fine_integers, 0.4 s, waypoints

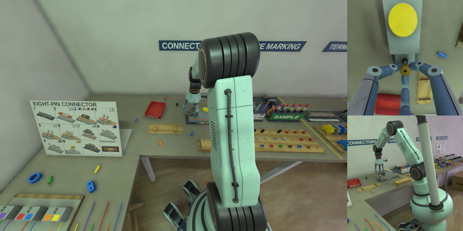R 358 -329 88, -1 0 -100, -21 98 0, 20, tips 0 -18 146, 16 9 146, -16 9 146. Base. Head -45 45. Camera 40 153 609, 50 -50 -71, -70 -71 0
35800,-32866,8801,3265,-31168,-5,2049,0,-1787,14638,1623,896,14598,-1573,939,14621,0,0,0,-7789,7879

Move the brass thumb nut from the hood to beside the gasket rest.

38789,-29325,9949,-6779,-30604,-27,572,0,-687,14238,423,296,13998,-373,39,14021,-11,5,0,-7783,7880
